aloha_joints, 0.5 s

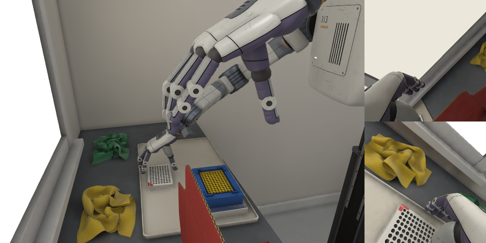R joints 45 27 -70 86 20 -61 58, 593 -85 47, 0 0 -100, 99 11 0, 95, tips 15 -8 124, 21 102 125, 4 103 125, -13 103 122, -28 102 104. L joints 37 70 -5 121 70 -96 31, 470 381 421, 0 0 -100, -100 0 0, 96, tips 15 12 123, 21 -106 124, 4 -106 125, -12 -107 122, -28 -104 102. Torso joints 805. Base. Camera 524 668 535, -2 -92 -39, -100 2 -1
[0.640, 1.222, -0.080, 2.116, 1.229, -1.679, 0.540, 1.00, 0.015, 0.012, 0.123, 0.021, -0.106, 0.124, 0.004, -0.106, 0.125, -0.012, -0.107, 0.122, -0.028, -0.104, 0.102, 0.778, 0.463, -1.224, 1.502, 0.342, -1.068, 1.010, 0.99, 0.015, -0.008, 0.124, 0.021, 0.102, 0.125, 0.004, 0.103, 0.125, -0.013, 0.103, 0.122, -0.028, 0.102, 0.104, 0.805, 0.000, 0.000, 0.000]

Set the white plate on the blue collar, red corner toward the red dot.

[0.641, 1.222, -0.080, 2.116, 1.229, -1.680, 0.540, 1.00, 0.015, 0.012, 0.123, 0.021, -0.106, 0.124, 0.004, -0.106, 0.125, -0.012, -0.107, 0.122, -0.028, -0.104, 0.102, 0.767, 0.455, -1.227, 1.480, 0.332, -1.049, 1.012, 0.99, 0.015, -0.008, 0.124, 0.021, 0.102, 0.125, 0.004, 0.102, 0.125, -0.013, 0.103, 0.122, -0.028, 0.102, 0.104, 0.805, 0.000, 0.000, 0.000]
